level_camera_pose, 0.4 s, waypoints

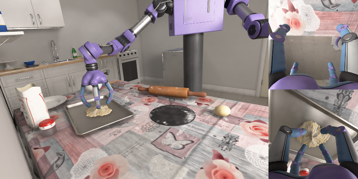R -227 297 772, -1 100 0, 22 0 -98, 73, tips 0 -46 178, 48 0 179, 0 47 178, -50 0 179. L 708 217 528, 0 100 0, -100 0 1, 195, tips 0 110 179, 110 0 179, 0 -110 179, -110 0 179. Camera 349, -3 30 95, 99 11 0
R443574443499600500522500402073t500500500i500500500m500500500r500500500 L677554382500600500400500501195t500500500i500500500m500500500r500500500

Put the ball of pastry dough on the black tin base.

R458559439501600500522500402081t500495500i502500500m500503500r499500500
